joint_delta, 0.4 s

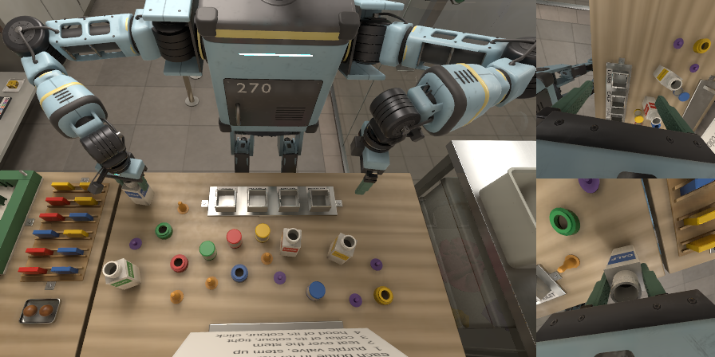R joints 95 89 -106 130 -103 76 -128, 278 -407 92, 0 -1 -100, -16 -99 1, 50. L joints 125 53 -105 131 105 -85 -22, 318 214 255, 0 1 -100, 99 -12 0, 110. Torso joints 513. Base. Camera 678 -50 863, -48 5 -88, 2 100 4

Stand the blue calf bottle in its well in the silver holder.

R516507524513525532494494
